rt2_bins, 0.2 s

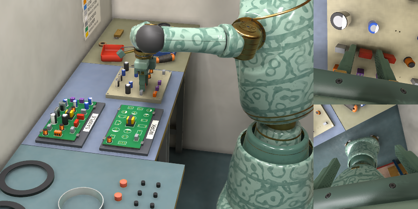R 402 -129 301, 0 0 -100, 0 -100 0, 110. L 493 201 15, 0 0 -100, 21 -98 0, 38. Base. Camera -228 1787 953, 33 -80 -51, -92 -39 1

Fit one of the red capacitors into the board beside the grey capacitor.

0 128 128 128 128 128 128 0 128 128 128 128 128 130 255 128 128 128
